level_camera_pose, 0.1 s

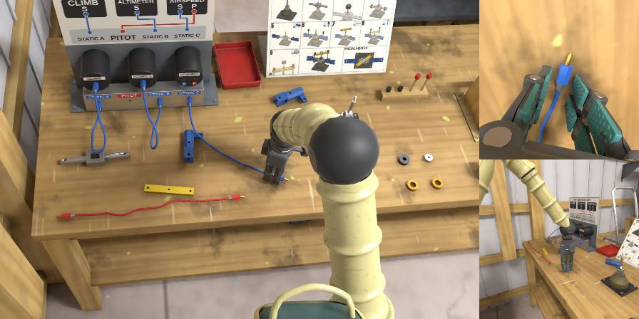R 218 1329 766, 0 100 -2, -33 -2 -94, 30. Camera 1354, 7 85 52, 100 -9 0
R555832442500600498467498406030

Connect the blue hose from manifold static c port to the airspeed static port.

R554834442500600498467498406030
